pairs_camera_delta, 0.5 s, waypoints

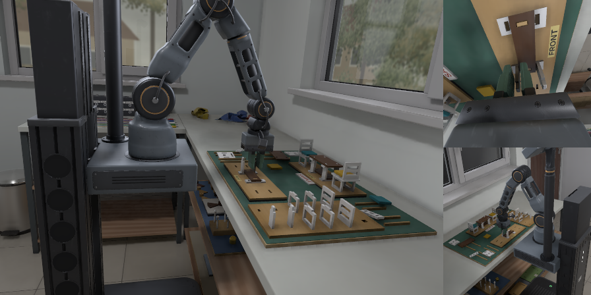R 112 55 1034, -6 96 26, -98 -1 -22, 15. Base. Camera 372, 6 -96 -26

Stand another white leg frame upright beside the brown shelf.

position x=+3 y=-35 z=-23 grip=+4 | base forward=+0 left=+0 turn_left=+0.0
